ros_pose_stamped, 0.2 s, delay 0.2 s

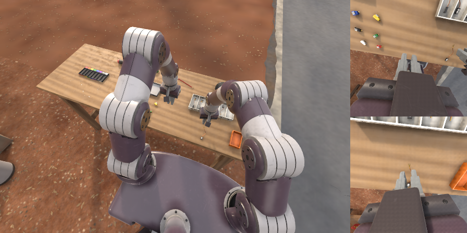R 455 1 73, 1 0 -100, 30 -95 1, 15. L 446 220 182, -1 0 -100, 1 -100 0, 12. Camera 6 25 839, 47 18 -86, 36 -93 0
right_pose: {position: {x: 0.4549, y: 0.0009, z: 0.0734}, orientation: {x: 0.989, y: 0.151, z: 0.003, w: 0.002}}
right_gripper: {position: 0.0146}
left_pose: {position: {x: 0.4463, y: 0.2203, z: 0.1824}, orientation: {x: -1.000, y: -0.003, z: 0.004, w: 0.001}}
left_gripper: {position: 0.0116}

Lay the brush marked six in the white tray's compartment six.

right_pose: {position: {x: 0.4546, y: 0.0014, z: 0.0444}, orientation: {x: 0.990, y: 0.138, z: 0.002, w: 0.002}}
left_pose: {position: {x: 0.4460, y: 0.2202, z: 0.1825}, orientation: {x: -1.000, y: -0.003, z: 0.004, w: 0.001}}
